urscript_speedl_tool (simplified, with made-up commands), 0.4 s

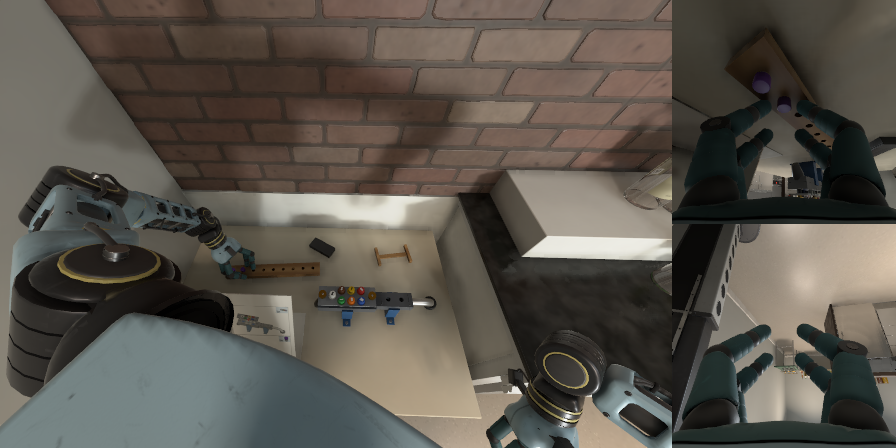R 301 554 -90, -14 76 -63, 98 0 -22, 26, tips 18 -21 131, 19 21 131, -19 20 131, -19 -21 131. L -306 726 359, 36 91 -22, 52 0 85, 25, tips 19 21 131, 19 -21 131, -19 -20 131, -19 21 131. Base. Camera 1617, 0 80 60, 100 0 0

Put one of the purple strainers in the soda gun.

right: speedl(in_tool([0.000, 0.000, 0.000, 0.00, 0.00, 0.00]), a=5)
right: rq_move(196)
right: set_thumb([0.000, 0.000, 0.000])
right: set_index([0.000, 0.000, 0.000])
right: set_middle([0.000, 0.000, 0.000])
right: set_ring([0.000, 0.000, 0.000])
left: speedl(in_tool([0.001, 0.000, 0.002, 0.00, 0.00, 0.01]), a=5)
left: rq_move(219)
left: set_thumb([0.000, -0.013, -0.001])
left: set_index([0.000, 0.012, 0.000])
left: set_middle([0.000, 0.014, 0.001])
left: set_ring([0.000, -0.013, 0.000])
set_base([0.000, 0.000, 0.000])
